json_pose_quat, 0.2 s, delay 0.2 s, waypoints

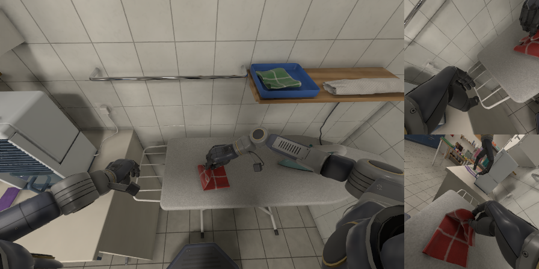R 441 -77 961, -1 28 -96, -3 96 28, 0, tips 20 59 119, 21 73 125, 4 44 124, -12 57 121, -27 59 109. L 369 222 1041, 3 0 -100, -99 13 -3, 24, tips 15 -27 124, 21 -67 125, 4 -67 126, -13 -67 121, -28 -69 109. Base. Camera 110 -5 1585, 64 -4 -77, -7 -100 0
{"right": {"position": [0.441, -0.077, 0.961], "rotation": [0.003, 0.014, -0.990, -0.142], "gripper": 0.000, "thumb": [0.020, 0.059, 0.119], "index": [0.021, 0.073, 0.125], "middle": [0.004, 0.044, 0.124], "ring": [-0.012, 0.057, 0.121], "little": [-0.027, 0.059, 0.109]}, "left": {"position": [0.369, 0.222, 1.041], "rotation": [0.011, -0.658, 0.753, -0.012], "gripper": 0.024, "thumb": [0.015, -0.027, 0.124], "index": [0.021, -0.067, 0.125], "middle": [0.004, -0.067, 0.126], "ring": [-0.013, -0.067, 0.121], "little": [-0.028, -0.069, 0.109]}, "base": [0.000, 0.000, 0.000]}

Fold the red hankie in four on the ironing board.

{"right": {"position": [0.440, -0.102, 0.943], "rotation": [0.003, 0.014, -0.990, -0.143], "thumb": [0.017, 0.062, 0.118], "index": [0.021, 0.070, 0.124], "middle": [0.005, 0.041, 0.122], "ring": [-0.012, 0.058, 0.122]}, "left": {"position": [0.369, 0.223, 1.041], "rotation": [0.008, -0.659, 0.752, -0.009], "gripper": 0.025}, "base": [0.000, -0.001, -0.001]}
